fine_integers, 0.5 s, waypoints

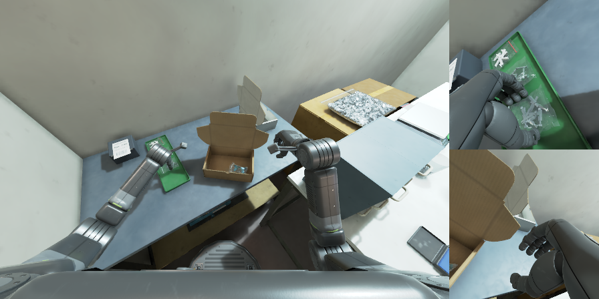R 450 -210 209, 25 6 -97, 97 -6 25, 38, tips 15 20 124, 21 73 125, 4 74 125, -13 74 122, -27 76 109. L 512 291 21, 0 0 -100, -84 -54 0, 55, tips 15 -12 124, 21 -82 125, 4 -82 125, -13 -82 121, -28 -84 109. Base. Head 0 50. Camera 68 0 663, 64 0 -77, 0 -100 0
44972,-21017,20943,21702,20595,3388,3844,1462,2017,12419,2115,7346,12505,378,7377,12534,-1260,7446,12154,-2746,7617,10939,51182,29069,2116,-27605,14995,-22,5460,1453,-1220,12413,2114,-8203,12509,390,-8157,12526,-1256,-8207,12136,-2789,-8418,10939,0,0,0,0,8720

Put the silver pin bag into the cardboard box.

44992,-20987,20931,21701,20595,3385,3866,1479,2049,12422,2111,7329,12501,382,7353,12464,-1255,7421,12152,-2746,7568,10938,51154,29100,2034,-27605,14997,-13,2818,1505,-1945,12421,2110,-7406,12512,393,-7232,12530,-1253,-7262,12141,-2789,-7610,10940,14,6,0,-3,8720
